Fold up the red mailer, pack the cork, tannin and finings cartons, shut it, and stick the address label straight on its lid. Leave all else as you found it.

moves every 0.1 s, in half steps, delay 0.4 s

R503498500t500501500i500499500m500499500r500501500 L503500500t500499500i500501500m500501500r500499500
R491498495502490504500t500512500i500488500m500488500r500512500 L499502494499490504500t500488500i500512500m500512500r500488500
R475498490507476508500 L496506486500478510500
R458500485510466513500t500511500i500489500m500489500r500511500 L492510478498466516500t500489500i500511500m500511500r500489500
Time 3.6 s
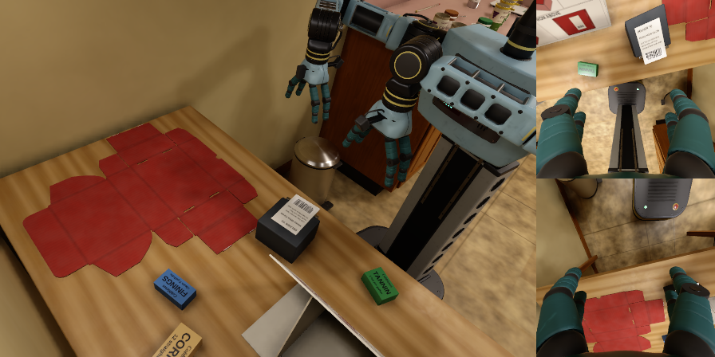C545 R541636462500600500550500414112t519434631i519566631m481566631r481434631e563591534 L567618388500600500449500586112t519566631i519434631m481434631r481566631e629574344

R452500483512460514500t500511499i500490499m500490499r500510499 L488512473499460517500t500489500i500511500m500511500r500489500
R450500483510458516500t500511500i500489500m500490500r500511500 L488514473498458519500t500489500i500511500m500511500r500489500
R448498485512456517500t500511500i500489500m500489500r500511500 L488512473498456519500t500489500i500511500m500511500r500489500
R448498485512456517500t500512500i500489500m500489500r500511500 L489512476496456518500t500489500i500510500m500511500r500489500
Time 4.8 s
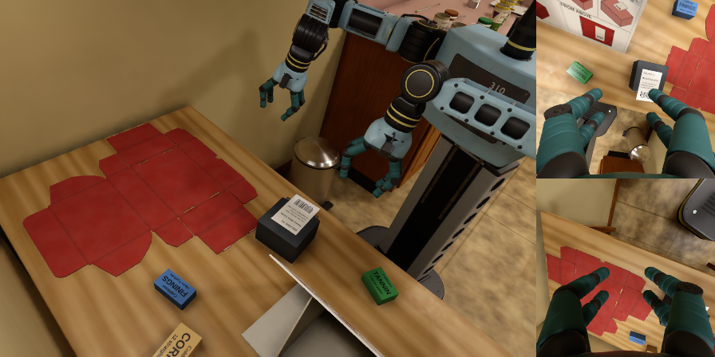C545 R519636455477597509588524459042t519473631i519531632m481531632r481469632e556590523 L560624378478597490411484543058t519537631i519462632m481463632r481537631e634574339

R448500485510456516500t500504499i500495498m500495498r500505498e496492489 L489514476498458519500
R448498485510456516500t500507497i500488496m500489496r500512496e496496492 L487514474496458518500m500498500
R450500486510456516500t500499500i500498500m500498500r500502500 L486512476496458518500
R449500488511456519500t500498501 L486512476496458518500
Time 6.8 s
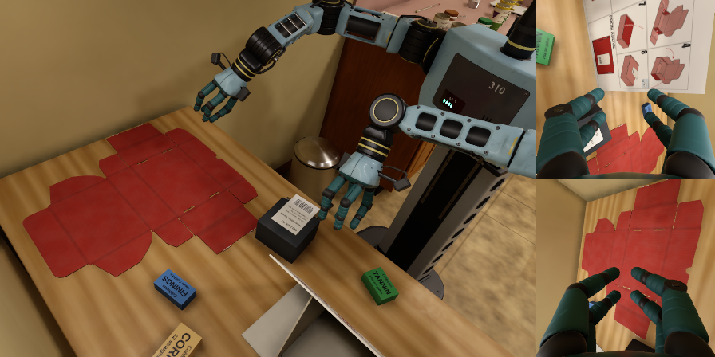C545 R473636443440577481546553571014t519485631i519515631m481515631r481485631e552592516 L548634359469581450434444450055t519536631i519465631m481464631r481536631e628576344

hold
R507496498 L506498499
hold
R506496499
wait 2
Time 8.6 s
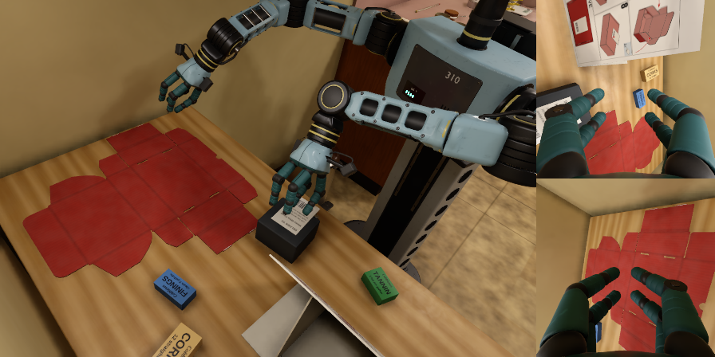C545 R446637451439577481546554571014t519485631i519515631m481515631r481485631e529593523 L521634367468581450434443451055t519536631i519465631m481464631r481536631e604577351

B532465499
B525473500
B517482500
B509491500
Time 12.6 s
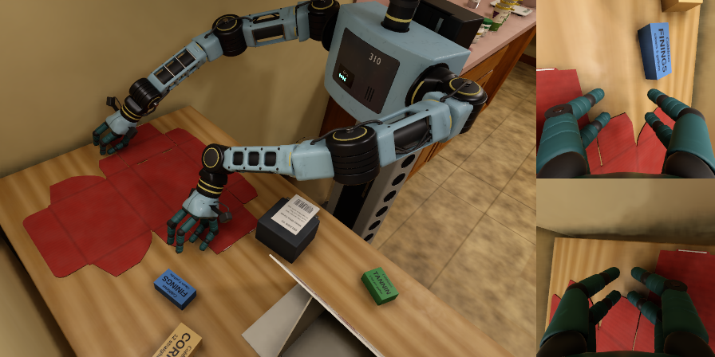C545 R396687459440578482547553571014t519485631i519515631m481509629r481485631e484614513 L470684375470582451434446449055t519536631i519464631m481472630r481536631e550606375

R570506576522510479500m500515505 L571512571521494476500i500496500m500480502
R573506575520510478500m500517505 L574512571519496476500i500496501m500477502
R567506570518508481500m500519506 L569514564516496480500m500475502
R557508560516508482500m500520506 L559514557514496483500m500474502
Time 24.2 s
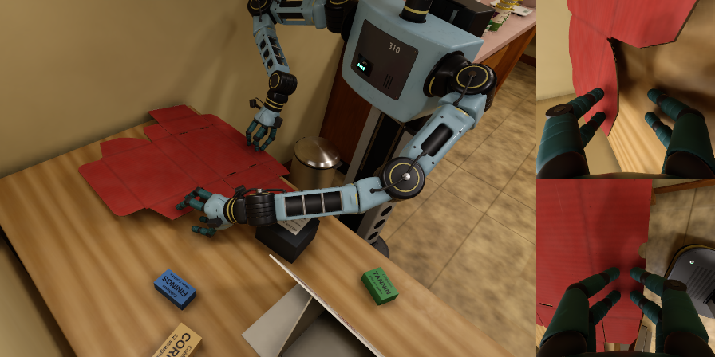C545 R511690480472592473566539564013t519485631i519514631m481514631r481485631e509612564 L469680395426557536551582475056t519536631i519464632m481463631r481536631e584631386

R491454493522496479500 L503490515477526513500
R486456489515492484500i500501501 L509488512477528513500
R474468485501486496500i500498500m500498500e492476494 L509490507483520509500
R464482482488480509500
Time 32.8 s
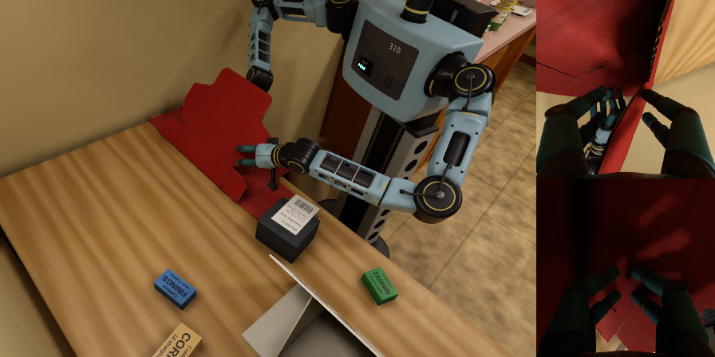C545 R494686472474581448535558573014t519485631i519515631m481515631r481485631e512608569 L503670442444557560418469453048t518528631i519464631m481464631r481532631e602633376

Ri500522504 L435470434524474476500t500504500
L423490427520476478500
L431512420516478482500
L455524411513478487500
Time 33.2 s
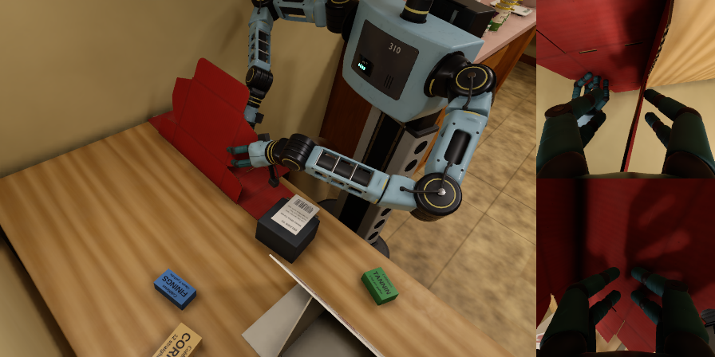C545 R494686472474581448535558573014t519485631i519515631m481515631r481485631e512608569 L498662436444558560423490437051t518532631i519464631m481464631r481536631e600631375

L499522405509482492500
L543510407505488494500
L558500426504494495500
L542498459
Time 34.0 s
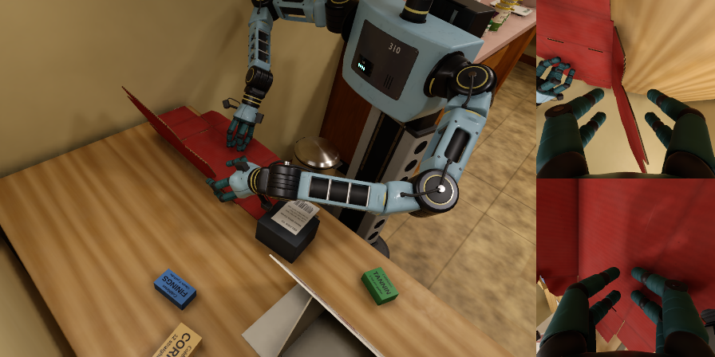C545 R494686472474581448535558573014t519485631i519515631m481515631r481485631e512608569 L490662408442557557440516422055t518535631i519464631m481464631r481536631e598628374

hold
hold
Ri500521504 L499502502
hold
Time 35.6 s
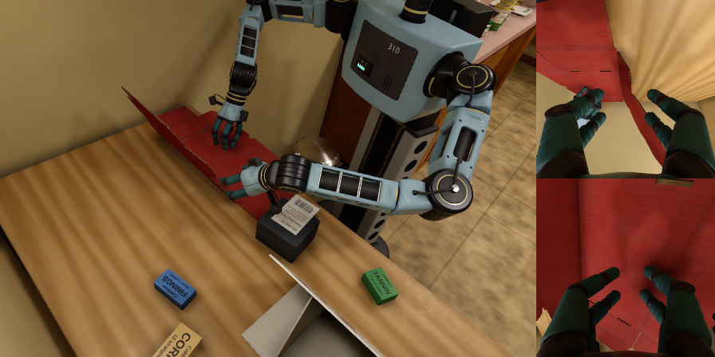C545 R482684471481592466552539576031t519485631i519532635m481526634r481485631e506605561 L498661407452569554424498435055t518535631i519464631m481464631r481536631e601625371

R442508490528520481500i500493498 L532500520465532503500
R455518493521516486500 L531502529466528501500
R475526496513510493500 L531510548470512496500
R490530500 L530514565471494492500
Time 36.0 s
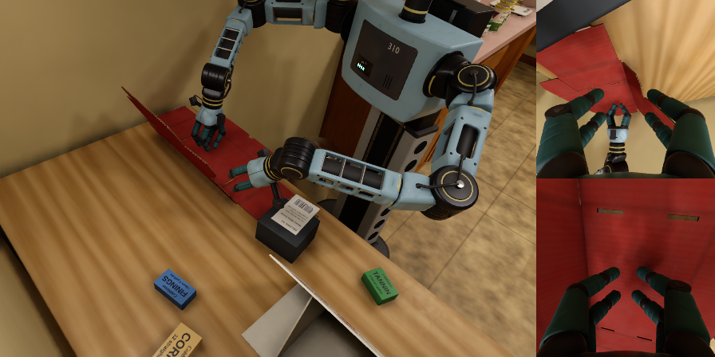C545 R469684469492599487566515574019t519485631i519520632m481516632r481485631e500604546 L503661409460579546414484452055t518535631i519464631m481464631r481536631e601621369

R499522502 L530520585473478489500
L529526599474468487500
R500516503m500499500 L525532607476464486500
L525534611476464486500
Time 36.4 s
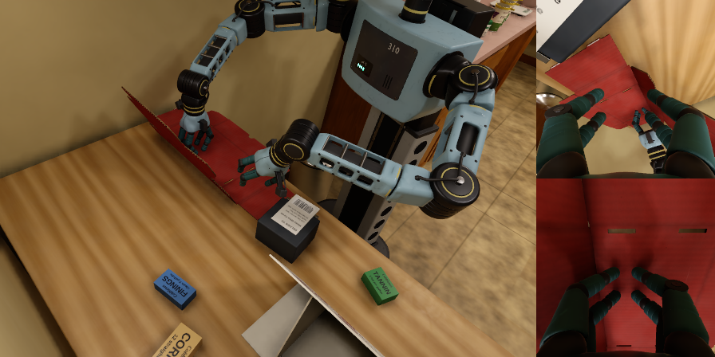C545 R462688468501600500573500569015t519485631i519516631m481516631r481485631e499606531 L509662414465587534408476468055t518535631i519464631m481464631r481536631e600618369

L523534613476464486500
L525534614476464486500
Rt500499500 L523536613474462485500
Ri500499500 L522536614474464487500
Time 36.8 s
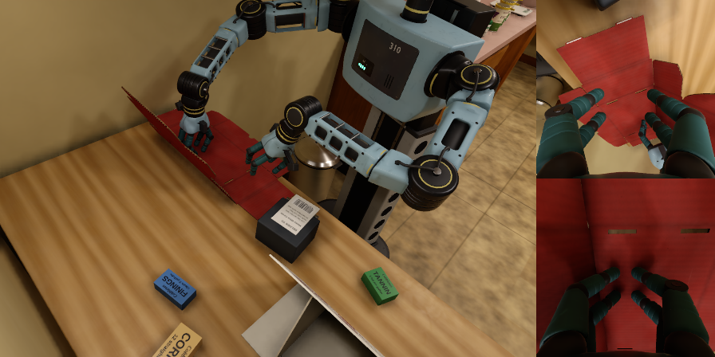C545 R462688467500600500573500569014t519485631i519515631m481516631r481485631e499607529 L514667431468594514414477455055t518535631i519464631m481464631r481536631e592619373

Rm500498500r500499500 L514540615474472497500
L504546618474482507500
L494552617472490519500
Rt500499501i500499501 L485556610476496524500
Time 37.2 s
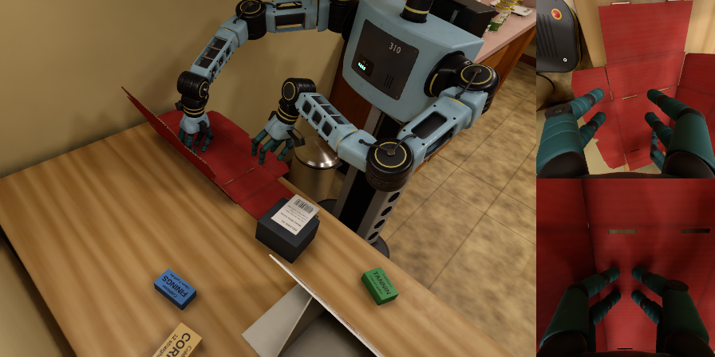C545 R462688467500600500573500569014t519485631i519516631m481516631r481485631e499607529 L518673450476597493424476440055t518535631i519464631m481464631r481536631e577623389

Rr500499501 L483562573484500520500
L481562528
L476546489
L469522471
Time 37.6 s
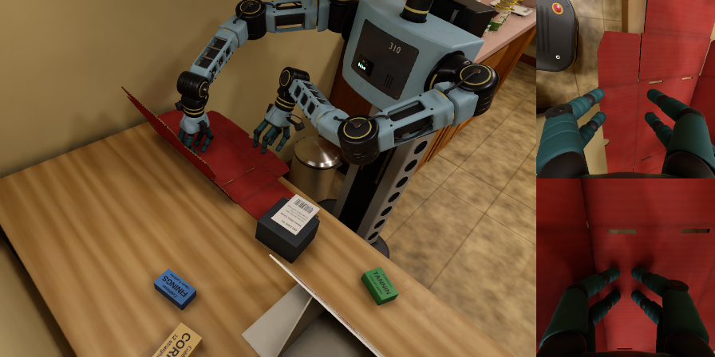C545 R462688468500600500573500569014t519485631i519515631m481516631r481485631e499607529 L518682470473593474432463437055t518535631i519464631m481464631r481536631e566625413

L474486472505500497500
Rm500498500 L480456480509500492500
L482440481513500487500
L476438476515500484500
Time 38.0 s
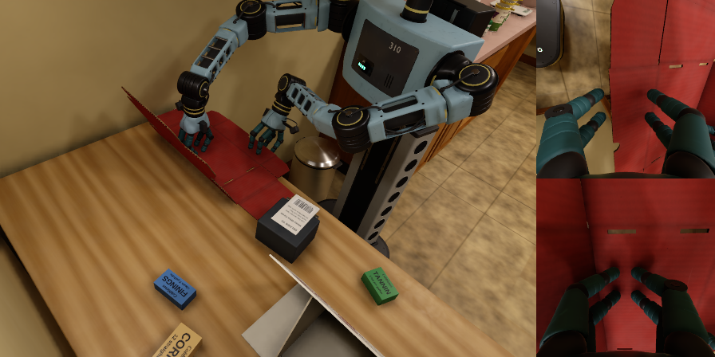C545 R462688468500600500573500568014t519485631i519515631m481515631r481485631e499607529 L514691475467589468435454439055t518535631i519464631m481464631r481536631e566628426

L466442468516500482500i500503500m500503501
L460448463518500481500i500504500m500505501
Rr500501500 L454458458518500481500i500505500
L450468453518500481500i500506500m500507500
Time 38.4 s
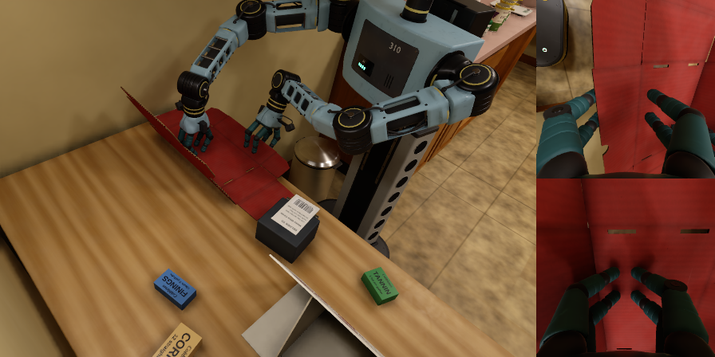C545 R462688467500600500573500568014t519485631i519515631m481515631r481484631e499607529 L511684472472592473433461437058t518535631i519461631m481461631r481536631e565625421

Ri500501500 L447480451516500482500i500506499
Rm500500501 L446494449517500485500i500507499m500507499
L446506449511500489500m500508499
Rm500501501r500501500 L447518451508500493500i500507499m500508499
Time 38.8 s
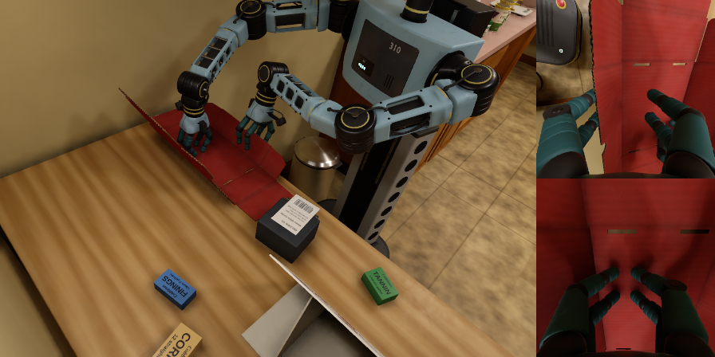C545 R462688467500600500573501568014t519485631i519514631m481514631r481484631e499607529 L505676466483597483429476434058t518535631i519461631m481461632r481536631e563621417

Ri500501501 L453526456i500506500
L461530462
Rt500501500i500502501 L474522475m500507500
Rm500502501r500502500
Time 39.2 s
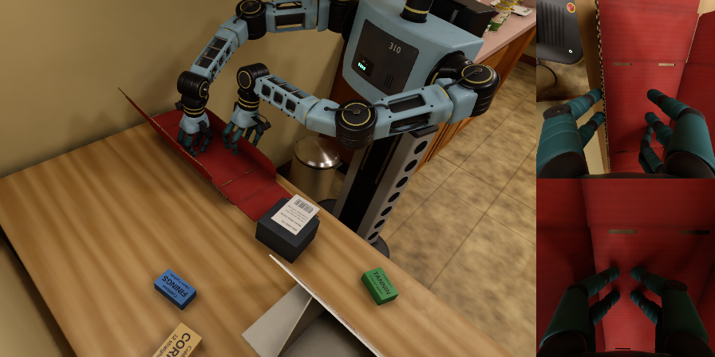C545 R462688467499600499573501568014t519485631i519514631m481514631r481484631e499607529 L496675458492599492427489432056t518535631i519463631m481463631r481536631e562618417

hold
Rm500503501
hold
Ri500503501m500504501 Li500506500m500509499
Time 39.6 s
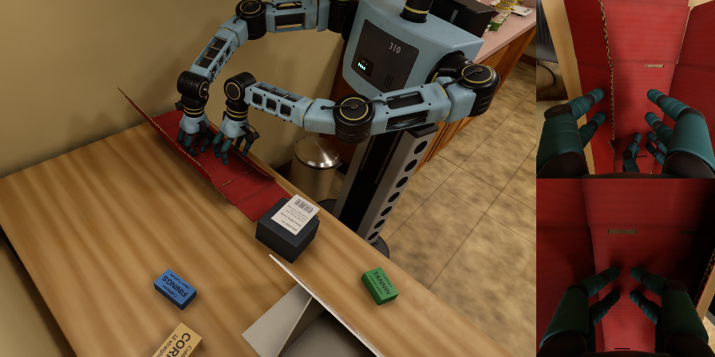C545 R462688467499600499573501568014t519484631i519514631m481513631r481484631e499607529 L490679452493600493427490432056t518535631i519464631m481463631r481536631e561617420

hold
Rr500502500 Li500507500
Rt499501500m500504501 Lm500510499
Ri500503501m500505501r500502500 L503502500
L522486520
L548470543496498505500m500510499
Ri500503501r500502500 L569472564490498510500
Rt500499500 L582484570484500518500m500504500
L588484554485500516500i500497500m500502500
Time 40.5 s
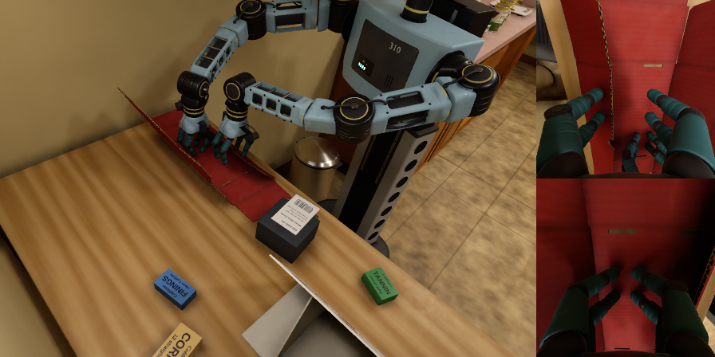C545 R462688467499600499573501568013t518485631i519515631m481514631r481485631e499607529 L490679452493600493427490432056t518535631i519463631m481463631r481536631e561617420

L589472527489500511500i500495500m500497501
L589454497493500505500m500494501
L583444479m500493501
L559456480i500498500m500495500
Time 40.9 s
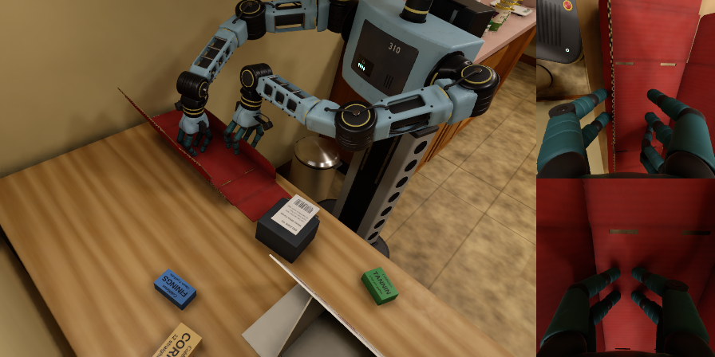C545 R461688467499600499573501568013t518486631i519515631m481515631r481485631e499607529 L500675461487598488428482432050t518535631i519469631m481471630r481536631e563619416

Rt501498500 L531476489
hold
hold
Rt500500501 L501500498
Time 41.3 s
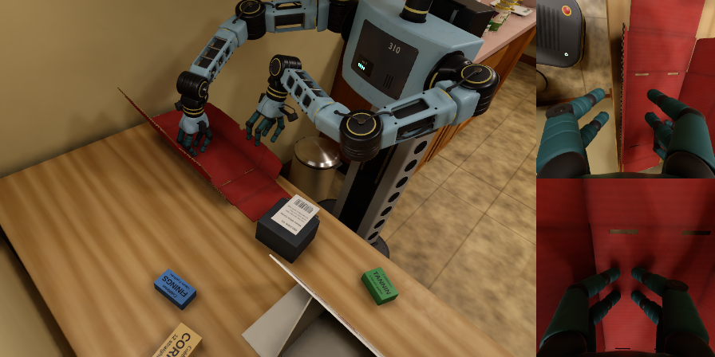C545 R461688467500600499573501568013t518486631i519515631m481515631r481485631e499607529 L516667462480597483430474434054t518535631i519465631m481466631r481536631e566619406

Ri500502502
R502516501t500502499i500497499m500498499r500504498 L498500496 B498500499
R498516496t500505498i500492498m500492498r500508497 L493500492500498500500 B496499498
R493516489501498498500t500504498i500494498m500493498r500506498 L490500487 B493499497
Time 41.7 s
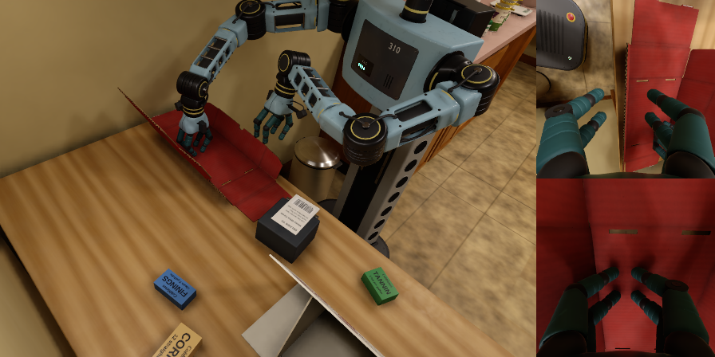C545 R461688467500600499573501568015t519484631i519515631m481515631r481485631e499607529 L518665462481597483429475434055t518535631i519464631m481464631r481536631e566619405

R488514483t500505499i500493498m500493498r500505498 L485500483 B490499497
R481512475500498500500 L480500477500498500500 B488498496
R482512471500496500500i500498500m500498500r500501500 L479500471 B487498495
R481512470t500497502i500507502m500507502r500493502 L477500471500498500500 B486498494
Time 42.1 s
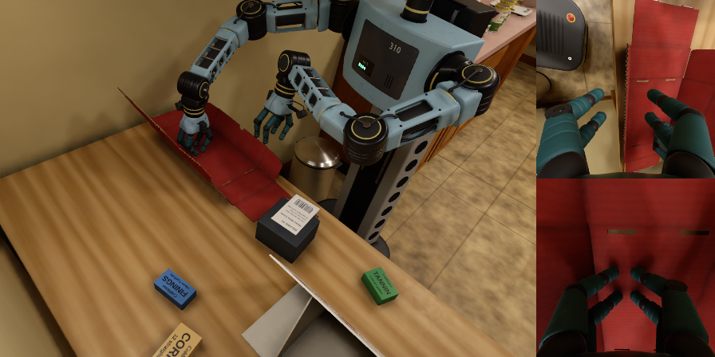C545 R462688468500600500573500568010t519486630i519512630m481513630r481490629e500607529 L519665462482597483429475434055t518535631i519464631m481464631r481536631e566619405

R481512470r500492503 L478500470 B485498494
R479512471500498500500t500496502i500507502m500507502 L477500471499496502500 B486498495
R483512474t500497502i500506502m500506502r500495502 L480500474 B487498496
R483514476501498498500t499497502i500505502m500505502 L480500477 B489498496
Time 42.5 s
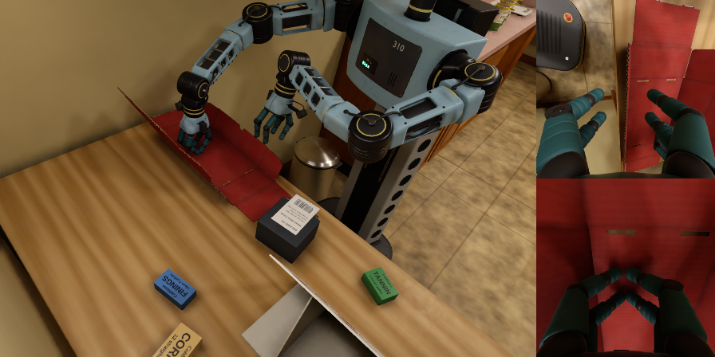C545 R462688468500600500573501569004t519488629i519508629m481508629r481492629e504609527 L519665462482597483429475434055t518535631i519464631m481464631r481536631e569618407

R488514480i500506502m500505502r500495501 L485500480 B492499497
R491514488m500505502r500495501 L488500486 B495499498
R498514493t500496502i500505502m500505502
Ri500505502r500496502
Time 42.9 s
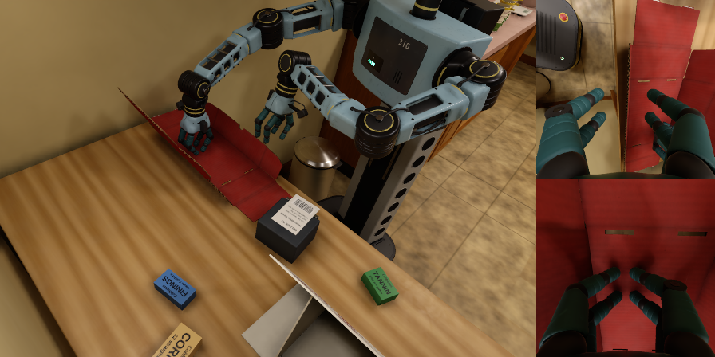C545 R462688468499600499573501568011t519486630i519513630m481513630r481488630e512610522 L519665462481597482430474434055t518535631i519464631m481464631r481536631e573617410

hold
Ri500505502
Rt500494503
hold
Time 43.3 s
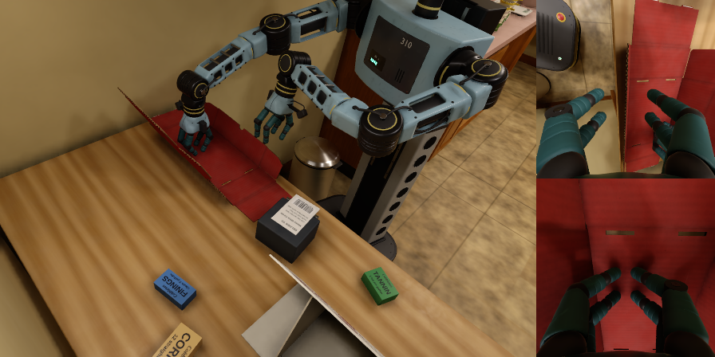C545 R462688468500600500573500568012t518487631i519514631m481515631r481485631e517612516 L519665462481597482429474434055t518535631i519464631m481464631r481536631e575617411

hold
Rt500493502r500496501
R503516502500498500500
Rt500492501
Rt500491501
Rm500503501
hold
R500500500i500503501
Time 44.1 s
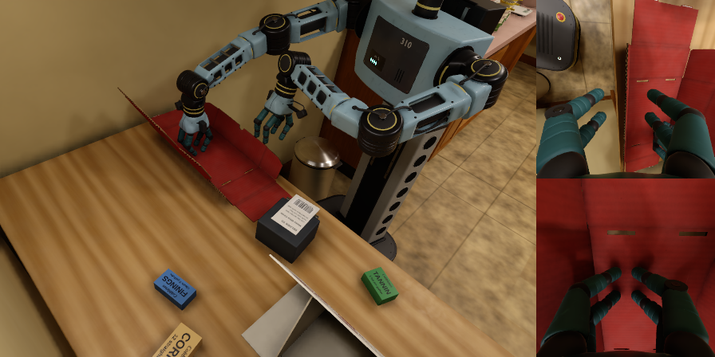C545 R462688468500600500573500568012t518487631i519516631m481516631r481485631e517611516 L519665462481597482429474434055t518535631i519464631m481464631r481536631e575617411

R500498500t500497501e496504505 L500498500e498504499
Rm500502501e494508511 Le497510500
R503500502t500500501e490514515 L503498500e496516499
Rt500501501m500499500r500499500e492518514 Le496520499
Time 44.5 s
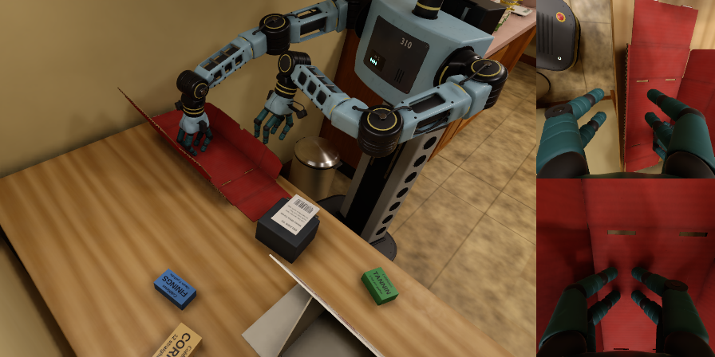C545 R462688468500600500573500569017t519482631i519515631m481516631r481485631e517612516 L519665462481597482429474434055t518535631i519464631m481464631r481536631e575617411

R503502502i500499500r500501500e494518511 Le496518499
Rt500503500i500498499m500498499r500503499e498514506 L502500501
Rt500503499i500497499m500498499
Rt500504499
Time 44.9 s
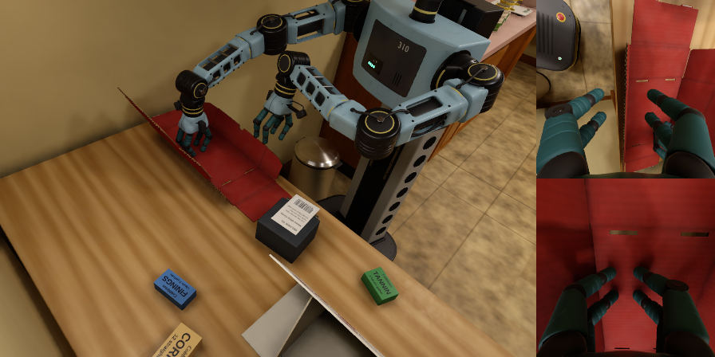C545 R461688467500600500573500569022t518480632i519518632m481518632r481482632e516612518 L518665462481597482429474434055t518535631i519464631m481464631r481536631e575618411

hold
R505502504t500503499
Rt500503499
hold
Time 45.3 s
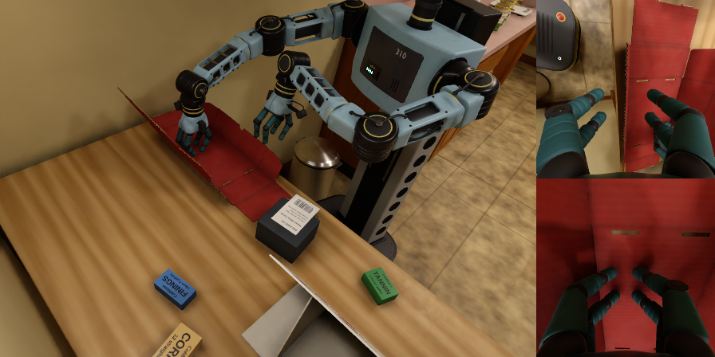C545 R461688467500600500573500569017t519483632i519516631m481516631r481484631e515614520 L518665462481597482429474434055t518535631i519464631m481464631r481536631e574621411

L497502500504500495500
L486506502514502486500
Rt500499500 L476510504523502477500
L471512505528502471500
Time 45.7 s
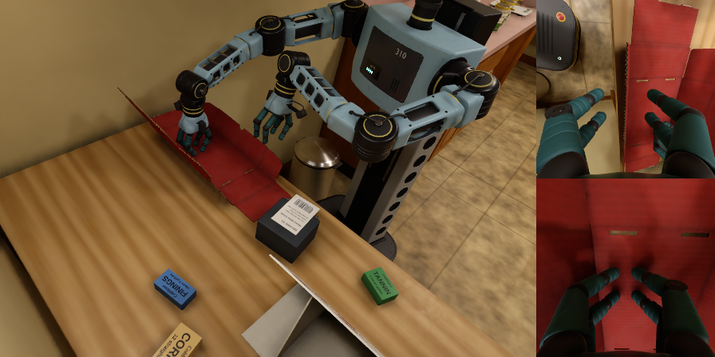C545 R461688467500600500573500569014t519485631i519515631m481516631r481484631e515614520 L518665462481597482429474434055t518535631i519464631m481464631r481536631e574621411

R505494507501500498500 L468514505529502469500
R514478518508502493500r500501500 L468516505529502469500
R521468535514502486500 L471522505527502473500
R532476553520502478500 L480538502520502480500
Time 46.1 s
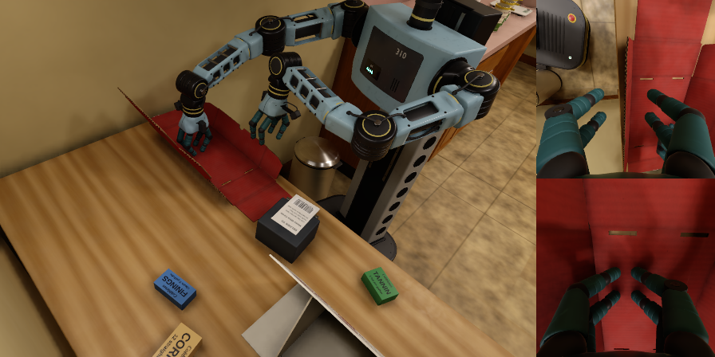C545 R461688468500600500573500569013t519486631i519515631m481515631r481485631e515614520 L515666463493600493427490433055t518535631i519464631m481464631r481536631e573621413

R540492565525504471500 L487556500511500489500
R544504570529504469500 L494574498
R545508569528504471500 L500576500
R549508561520502478500 L515562510
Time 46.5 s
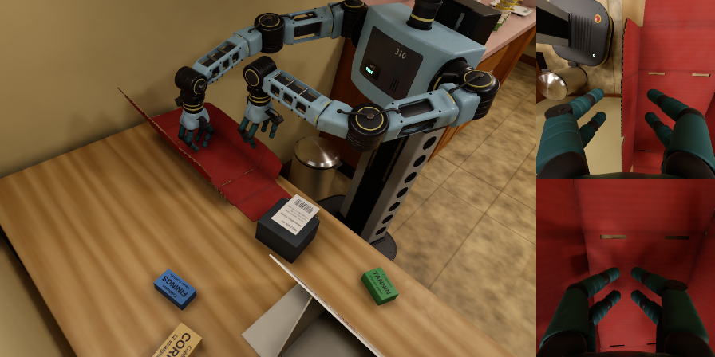C545 R464684473507600506573490568014t519485631i519515631m481515631r481485631e514612522 L510671464511599509426514434055t518535631i519464631m481464631r481536631e570621421

R549506554513500487500 L527540521
R547504550507498495500 L537520534502498501500
R544500547 L541506542
R544498545501496498500 L541500545500496500500
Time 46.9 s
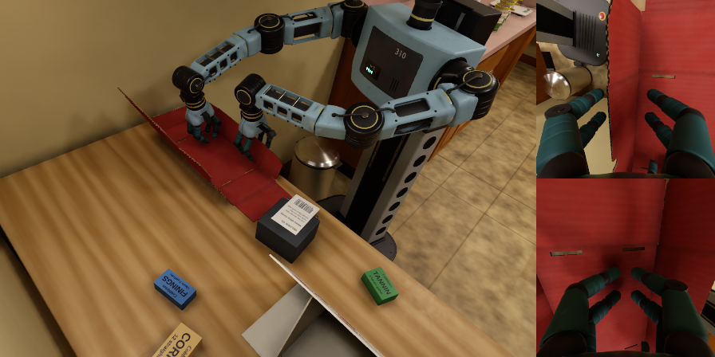C545 R470685483522596519572471563014t519485631i519515631m481515631r481485631e514614522 L509682464513598511427518434055t518535631i519464631m481464631r481536631e571624425

R544498545500496497500 L543500546500496500500
R542498543500494497500 L544500547500494500500
R536498538 L539498541
R524498524 L526498525
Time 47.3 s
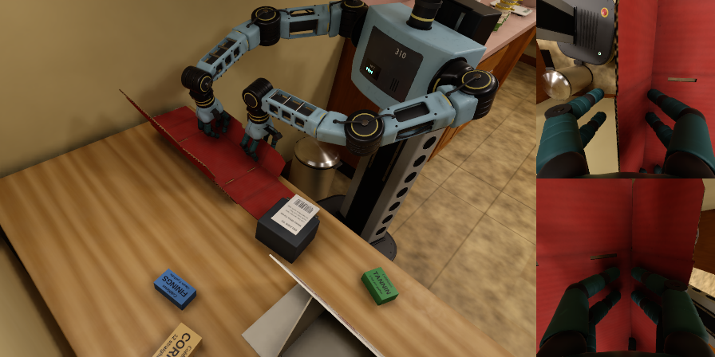C545 R477686492524594523570466563014t519485631i519515631m481515631r481485631e512613534 L514686470512599512427517434055t518536631i519464631m481464631r481536631e573628423

hold
L504500501501500498500
hold
hold
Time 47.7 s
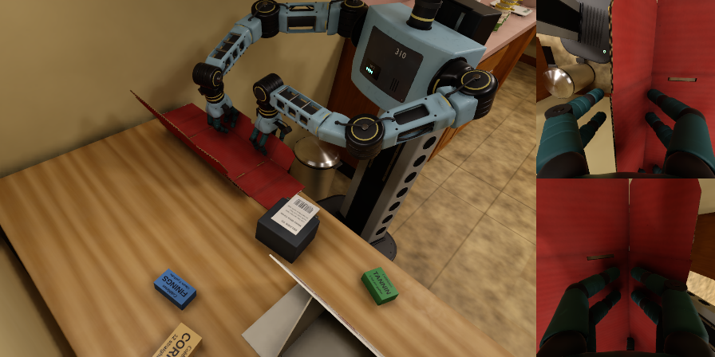C545 R484686499524594524568466565013t519485631i519515631m481515631r481485631e511611546 L521686478512599512429516431055t518536631i519464631m481464631r481536631e574631423

hold
hold
hold
L504498498
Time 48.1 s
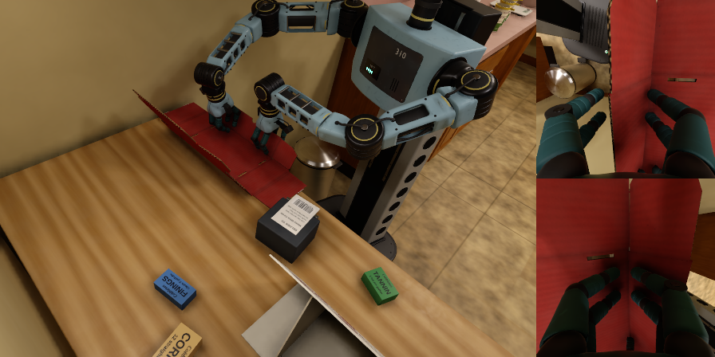C545 R485686500525594524568465565013t519485631i519515631m481515631r481485631e511611548 L522686479513598512429517431055t518536631i519464631m481464631r481536631e574631423

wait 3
R501496486495500506500t500490500i500510500m500509500r500490500 L496456492t500491500i500510500m500510500r500491500
R498492470491500511500t500478500i500522500m500521500r500478500 L490414487t500488500i500512500m500512500r500488500
R497488459486500514500t500475500i500526500m500525500r500474500 L493382487t500488500i500512500m500512500r500488500
R495488455485500516500 L501382488500502500500t500497500i500505499m500505499r500494499
R496488456485500516500 L510404480501512506500t500489497i500518495m500518495r500482495e494454469
